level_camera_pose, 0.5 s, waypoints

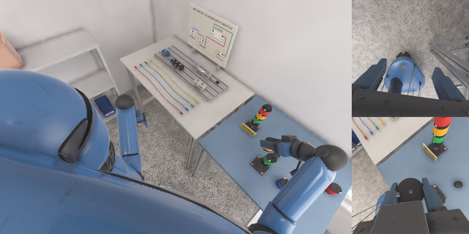R 405 623 271, -21 80 56, 97 11 20, 49. L -214 735 409, 0 100 3, 95 -1 31, 94. Base. Camera 866, 0 84 54, 100 0 0
R601656318479580556597511520049 L447684352500600503595499531094 B500500500

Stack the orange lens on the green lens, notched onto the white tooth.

R616649311472573562591500542039
